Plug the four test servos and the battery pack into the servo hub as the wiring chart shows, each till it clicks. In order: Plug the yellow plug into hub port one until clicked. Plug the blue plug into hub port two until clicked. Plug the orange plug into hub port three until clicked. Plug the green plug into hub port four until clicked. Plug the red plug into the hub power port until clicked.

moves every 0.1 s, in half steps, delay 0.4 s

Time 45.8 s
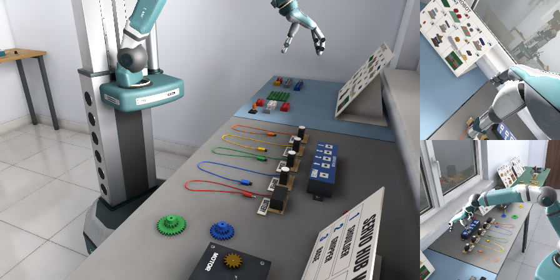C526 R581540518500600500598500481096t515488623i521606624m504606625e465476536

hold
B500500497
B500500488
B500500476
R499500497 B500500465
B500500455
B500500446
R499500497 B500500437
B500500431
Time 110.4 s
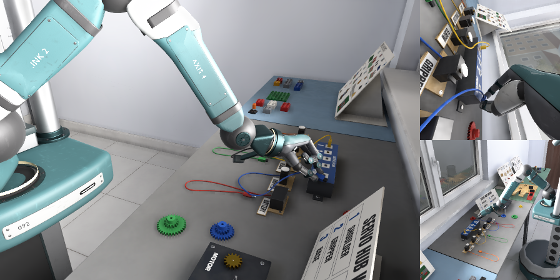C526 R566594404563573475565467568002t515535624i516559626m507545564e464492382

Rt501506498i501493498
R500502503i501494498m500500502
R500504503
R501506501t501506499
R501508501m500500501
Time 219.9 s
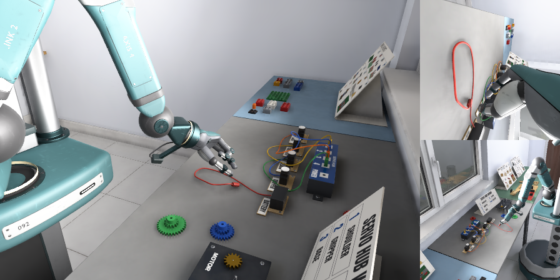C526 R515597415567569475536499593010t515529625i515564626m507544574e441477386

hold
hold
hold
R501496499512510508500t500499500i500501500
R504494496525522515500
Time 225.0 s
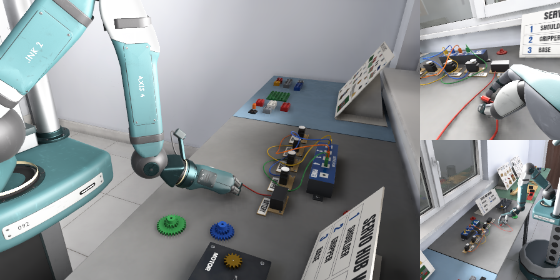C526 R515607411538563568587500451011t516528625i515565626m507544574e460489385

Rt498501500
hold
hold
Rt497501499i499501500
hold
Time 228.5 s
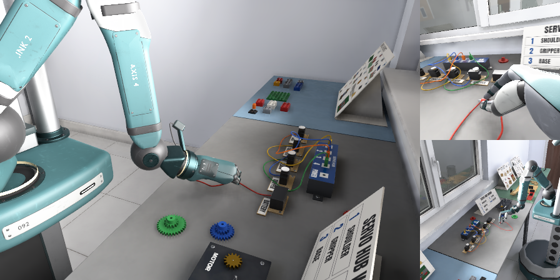C526 R516599410537568563589492456000t515536624i516556626m507545564e454484382

R514482509455466495500
R512486511455464495500
R509488510456464496500
R509488510456462496500
R511488512458462495500
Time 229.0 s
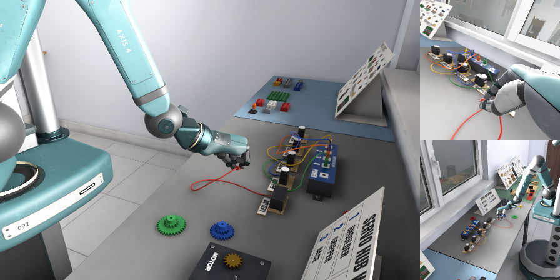C526 R520591410525590537597477490000t515536625i516556626m507544566e440475379

R511490512458460495500
R509490510458460495500
R509490510459460494500
R508490512459458494500
R507492510461458495500
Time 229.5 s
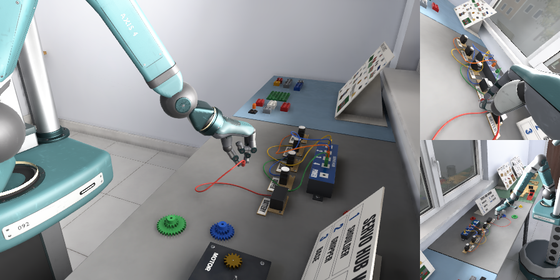C526 R522588412522597505591478534000t516536625i516556626m507544567e436473379

R508492509462458494500
R507492507462458494500
R507492507463458495500
R505494506469464496500
R504496504478472496500
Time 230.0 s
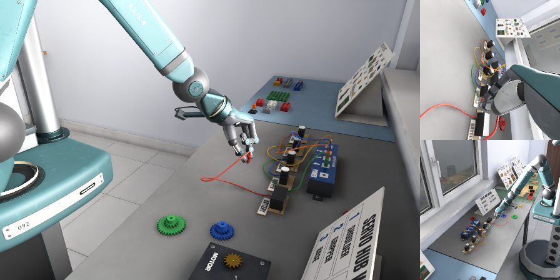C526 R525586413531593478570494572000t516536625i516556626m507544567e435473380

R503498503487484498500
hold
hold
hold
hold
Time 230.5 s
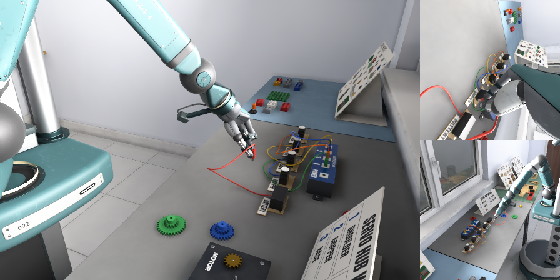C526 R527584414544582465543515589000t516536625i516556626m507544567e436473381

R518498500501502499500
R538498498503506500500
R558498496503508500500
R571496495503510500500
R574494495503510500500
R574496495503510500500t501508498i501493498
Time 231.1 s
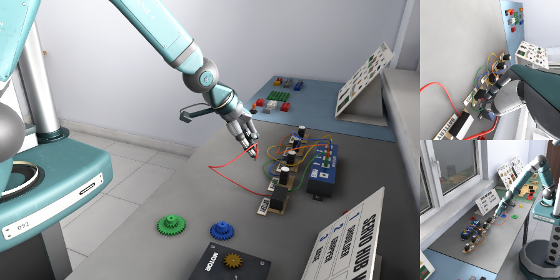C526 R530584414544582465544515589000t516536625i516556626m507544567e437474381

R574496495503510500500t501509497i501492497m500501499
R574496495503508500500t502510497i502491497m500501498
R568500495504508499500t502511496i502489496m500501497
R561504496503506497500t502511496i502488496
R552510498501504499500t501511496m500500498
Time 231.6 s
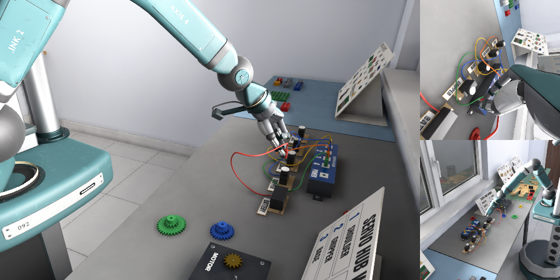C526 R549583413540584463551513585000t516537625i516556626m507544567e448480383

R547514498500504500500
R540518496t501509497i502490497
R536518498501502499500t501508497i501491497
R526520498t501507498i501492498
R514518498t501505499i501494498m500500501
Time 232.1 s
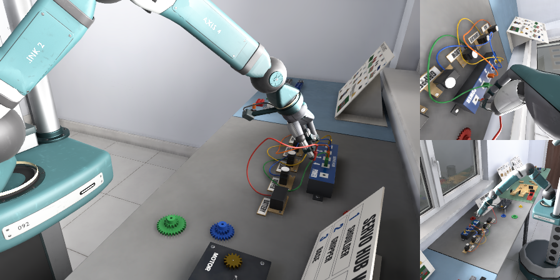C526 R566584412537585462556512582000t517538624i516556626m507545563e459489385

R506514497i501494498m500500502
R501510499m500499503
R500506500
hold
R499500501500500500500
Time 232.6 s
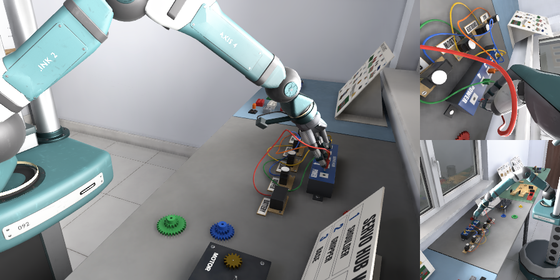C526 R573589412537585462558511581000t517537624i516556626m507545563e466495386

Rt499505499i501492498m500500501
hold
hold
hold
hold
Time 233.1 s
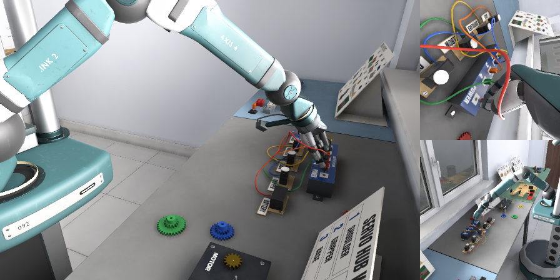C526 R573591412537585462558511581000t516537625i516556626m507544566e467496386

Rt500505498i501496498
Rt500506498i501495498
Rt500507498i501494498m500500499
Ri501493498m500501498
Rt501508497i501492497m500500497
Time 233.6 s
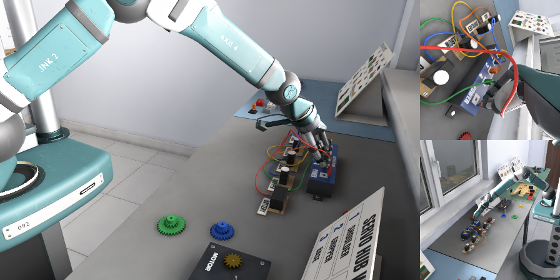C526 R573591412537585462558511581000t515539624i517551625m507544567e467496386

Rt501509497i502491497m500501498
Ri502491497m500501498
hold
Rt501509497m500500499
Ri501490496
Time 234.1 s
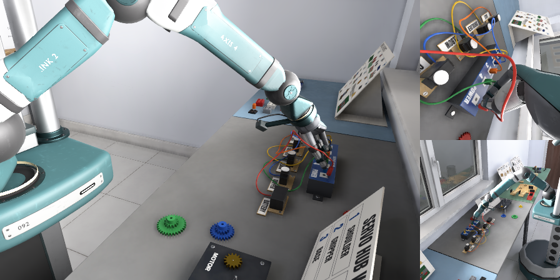C526 R573591412537585462558511581000t515540624i517550625m507544564e467496386

hold
hold
Rt501510497
hold
hold
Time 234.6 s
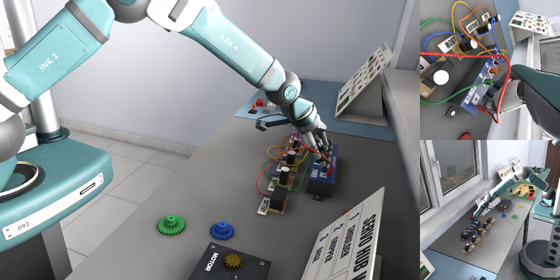C526 R573591412537585462558511581000t515540624i518550625m507545563e467496386

hold
hold
hold
hold
Rt501504499i500497499m500500499
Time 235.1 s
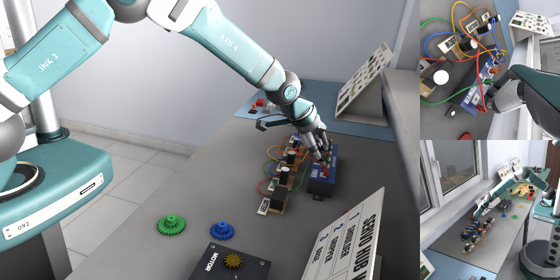C526 R573591412537585462558511581000t515540624i518550625m507545563e467496386

Rt500503499i500498499m500500502
Rm500499503
Rt500503499m500499504
Rm500499503
Rm500500502
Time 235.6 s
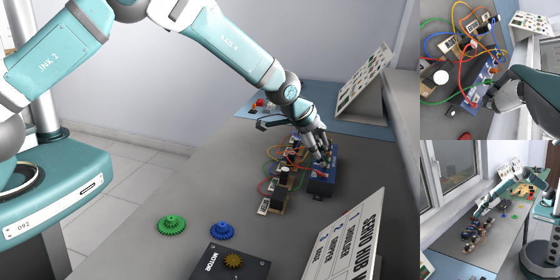C526 R573591412537585462558511581000t515540624i517551625m507545563e467496386

Ri500497499
Rm500500501
hold
Ri501497499
hold
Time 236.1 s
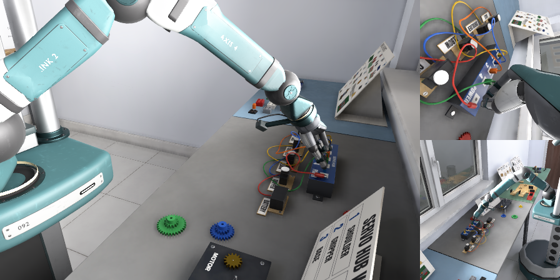C526 R573591412537585462558511581000t515540624i517551625m507544567e467496386

hold
hold
hold
hold
hold
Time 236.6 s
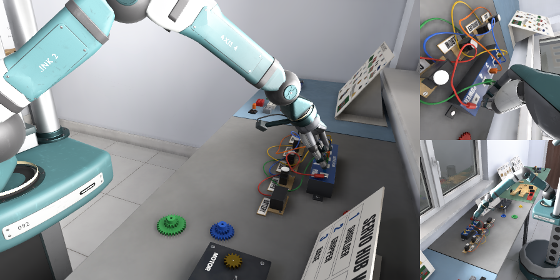C526 R573591412537585462558511581000t515540624i517551625m507544568e467496386

Rt500502498
hold
Rt500502499i500498499
R501498499500500497500
R499498496502500490500t500499500i499502500m500500502
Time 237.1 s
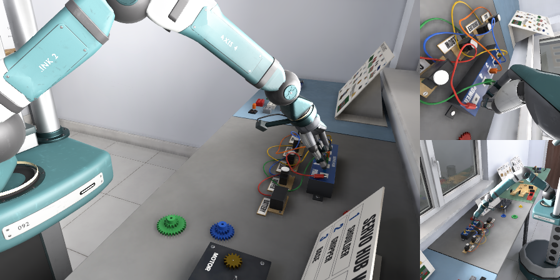C526 R573591412537585462558511581000t515540624i517551625m507544568e467496386

R495498494504500483500t500493500i499510501m500500505
R493498493505500476500t500489501i498514501m500500506
R492496491507500472500
R489498488507500469500i499507500
R486502488506500468500
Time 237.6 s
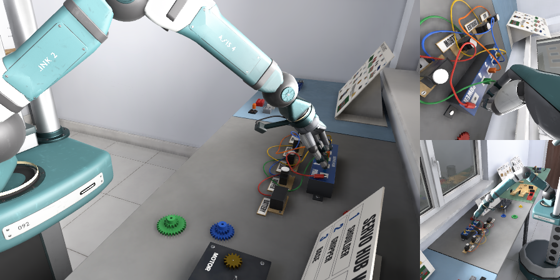C526 R573590411541583463558507581000t515538624i517552625m507544569e466495386

R482508489506500468500
R479512489506500468500
R481510491506500473500
R485508492505500479500
R492504494502500487500t500501500
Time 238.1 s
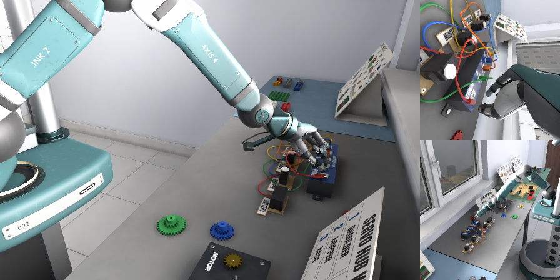C526 R571590409565569468557484581011t515528625i515565626m507544574e463492384

hold
hold
hold
R501506499
R501512499
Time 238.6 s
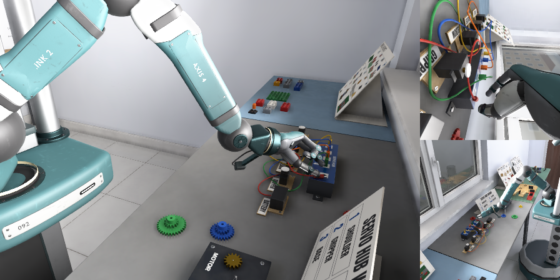C526 R568591407575559470553472580011t515528625i515565626m507544574e465493384

R501514499
R501516499
R501516499
R501514499
R500510497
R499506496
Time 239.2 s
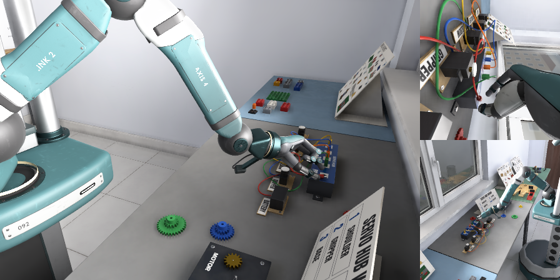C526 R568594407575559470553473580011t515529625i515565626m507544574e466495385

R497504494500500500500
hold
hold
hold
Rt500506500i500495500
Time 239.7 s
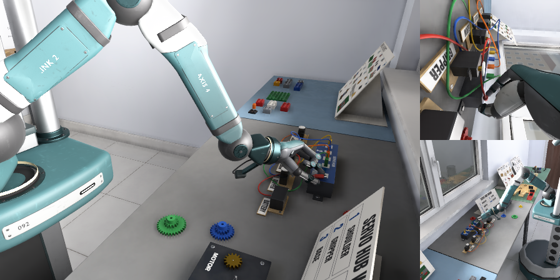C526 R568597406575559470554473580011t515529625i515565626m507544574e468497385

hold
Rt500506500i500495500
Rt500506500i501494500
R499500499t500505500i500499500
Rt500502499i500497499
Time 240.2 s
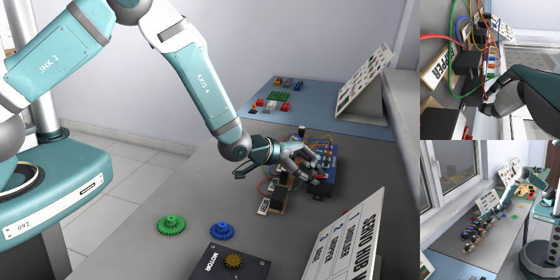C526 R568597406575559470554473580008t515531625i515564626m507544574e468497385

Rt501505498i501492497m500500498
Rm500500497
Rt500506498i501492498
Rm500500497
Rm500500497
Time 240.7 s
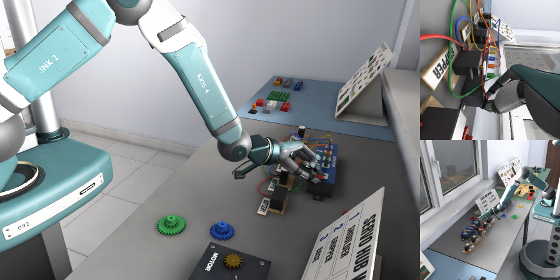C526 R568597406575559470554473580001t515536625i515561626m507544574e468497385

Rm500500497
hold
Rt501508498i502490497m500500497
Rt501511496i502487495m500500497
R500496500t501512496
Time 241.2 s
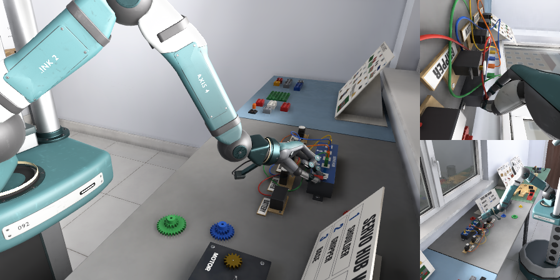C526 R568597406575559470554473580000t515537624i516559626m507544569e468497385

R500492500m500500497
R500484500504502502500i502488496
R501478501507502505500
R503476503516508512500m500501498
R506480503534516523500
R507484502547524531500
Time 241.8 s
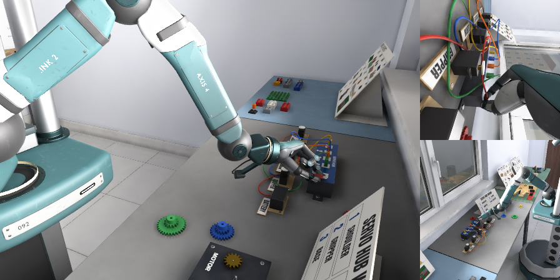C526 R568596406575559470554473580000t515537624i516558625m507544565e467496385

R506486503549526534500
R506486503549530531500
R506490503550532528500
R504494502551532524500
R504494499551534521500
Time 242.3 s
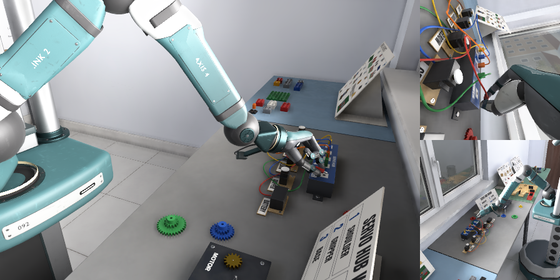C526 R568591407558579481570464562000t515537624i516559626m507545563e463491383

R503498497553536517500
R503500497552536513500
R502502496552536510500
R502504496554536506500
R500506497555534504500
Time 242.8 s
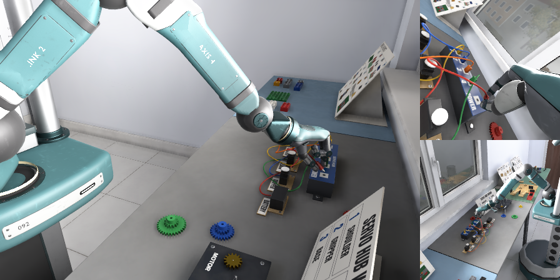C526 R569590409535593509591464518000t515537624i516559626m507545562e463491381

R499506496555534504500
R499506496555532504500
R499508496558532504500
R500508497552528504500
R499508499542522502500
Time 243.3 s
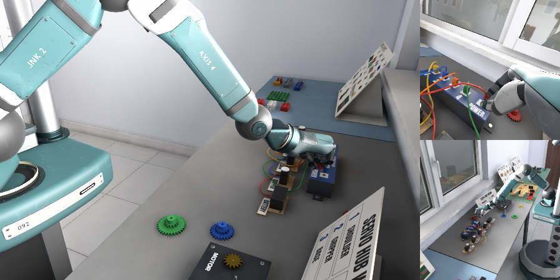C526 R569590409536584540593472475000t515537624i516559626m507545562e464492380

R499506499528516501500
R500502497513508502500
R500498497503502500500
R500498500
hold
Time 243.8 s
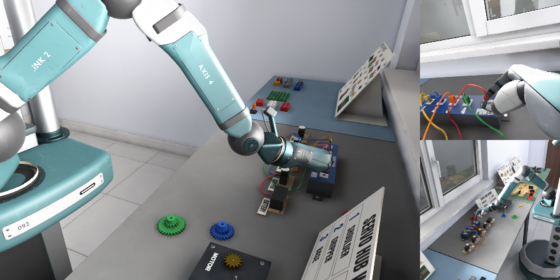C526 R569591410548560564582496443000t515537624i516559626m507545562e466494380

R501500499501500504500
R504500499501502510500
R509500498503504516500
R510502496504506523500
R513502496504508526500
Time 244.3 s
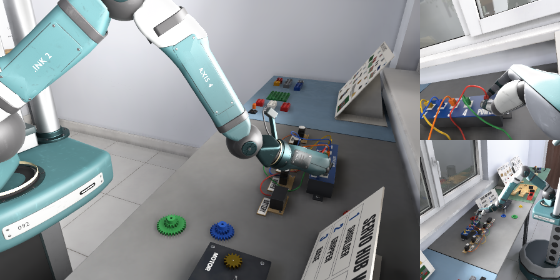C526 R569591410549556566580500440000t515537624i516559626m507545562e467495380

R513502496504508526500
R510502496503506524500
R510502496502506520500
R507502496501504513500
hold
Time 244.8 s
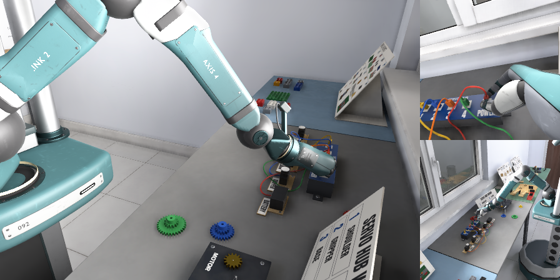C526 R572592409542562566575517437000t515537624i516559626m507545562e466494380

hold
R500498500500500500500
hold
R499500501
R497502500497498500500t502511497i502487496
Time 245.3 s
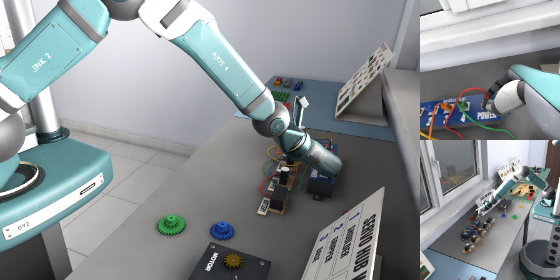C526 R573593409536566566570527434000t515537624i516559626m507545562e467495380

R500502500496494501500
R501502501491492502500
R501502501491492502500
R501502501490490501500
R501502501489488502500
R503502503488488505500
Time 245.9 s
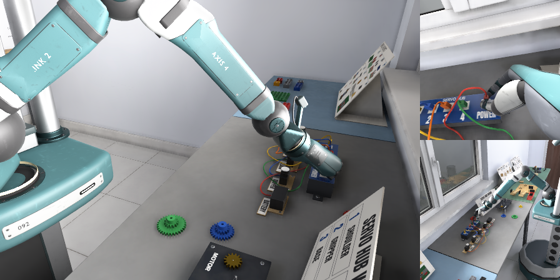C526 R573593409535567565571526435000t516537624i516559626m507545562e467495380

R501502501491492502500
R500502500496496501500
hold
Rt499510496
hold
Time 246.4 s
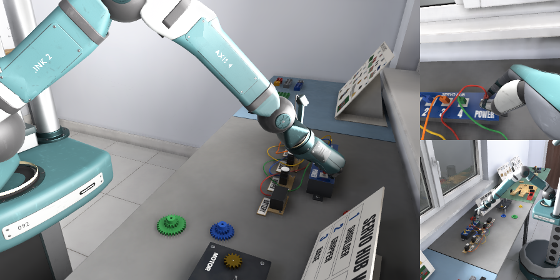C526 R573593409527574561577522440000t517538624i516559626m507545562e467495380

R500502503499498501500
R500502503496494501500
R500502503491492502500
R500502503491490502500
R501502504494492503500
